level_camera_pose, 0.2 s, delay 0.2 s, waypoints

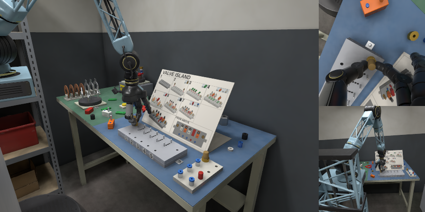R -114 380 846, 3 100 8, 34 -9 94, 12, tips 0 -20 175, 30 101 174, 0 16 177, -30 101 174. Base. Camera 443, 0 35 94, 100 0 0
R472595462503600508534491594012t500500500i500500500m500500500r500500500 B500500500

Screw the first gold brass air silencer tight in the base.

R471595463506600506575492566000t500531484i500497501m500458475r500497501
